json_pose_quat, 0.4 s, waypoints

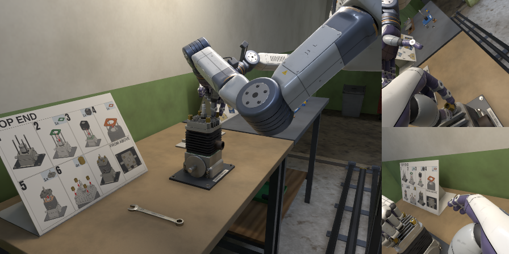R 490 -161 252, -7 82 -57, 100 9 0, 96, tips 15 -20 119, 21 114 120, 4 115 121, -13 115 118, -28 112 97. L 461 -5 215, 0 0 -100, 25 97 0, 0, tips 8 -37 125, 23 -54 125, 7 -45 69, -10 -41 62, -22 -41 56. Base. Camera 269 975 469, 26 -92 -29, -96 -28 0
{"right": {"position": [0.490, -0.161, 0.252], "rotation": [0.342, -0.596, -0.655, -0.313], "gripper": 0.096, "thumb": [0.015, -0.020, 0.119], "index": [0.021, 0.114, 0.120], "middle": [0.004, 0.115, 0.121], "ring": [-0.013, 0.115, 0.118], "little": [-0.028, 0.112, 0.097]}, "left": {"position": [0.461, -0.005, 0.215], "rotation": [0.002, 0.127, 0.992, -0.001], "gripper": 0.000, "thumb": [0.008, -0.037, 0.125], "index": [0.023, -0.054, 0.125], "middle": [0.007, -0.045, 0.069], "ring": [-0.010, -0.041, 0.062], "little": [-0.022, -0.041, 0.056]}, "base": [0.000, 0.000, 0.000]}

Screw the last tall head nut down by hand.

{"right": {"thumb": [0.016, -0.021, 0.119], "index": [0.021, 0.114, 0.119]}, "left": {"position": [0.461, -0.006, 0.214], "rotation": [0.001, 0.128, 0.992, -0.001], "gripper": 0.002, "thumb": [0.006, -0.033, 0.125], "index": [0.025, -0.059, 0.125], "middle": [0.007, -0.045, 0.068], "little": [-0.021, -0.041, 0.056]}}
